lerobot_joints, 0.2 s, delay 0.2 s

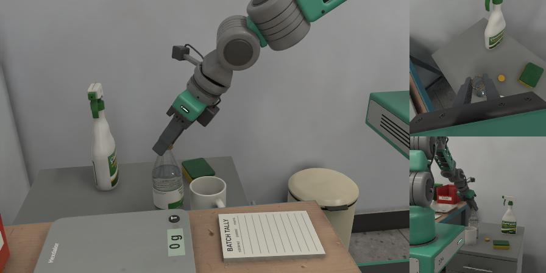R joints -99 23 40 63 22 23 -157, 74 663 203, 27 51 -82, 88 -47 0, 27. Torso joints 431. Camera -662 657 565, 90 -9 -43, -11 -99 -2
{"j1.pos": -99.2, "j2.pos": 22.6, "j3.pos": 40.1, "j4.pos": 63.5, "j5.pos": 22.2, "j6.pos": 22.8, "j7.pos": -157.0, "grip.pos": 25, "t1.pos": 431.1}

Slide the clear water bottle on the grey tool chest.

{"j1.pos": -99.2, "j2.pos": 22.7, "j3.pos": 40.2, "j4.pos": 63.5, "j5.pos": 22.1, "j6.pos": 22.8, "j7.pos": -156.9, "grip.pos": 47, "t1.pos": 431.1}
